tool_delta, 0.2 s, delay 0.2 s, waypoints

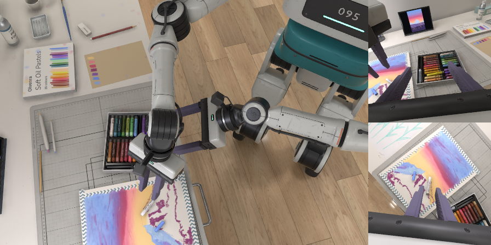R -100 933 287, -19 95 -25, -81 -1 58, 30. L -59 919 440, -88 48 -1, -1 0 100, 95. Camera 1048, -1 89 46, 100 1 0

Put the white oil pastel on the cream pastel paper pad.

done
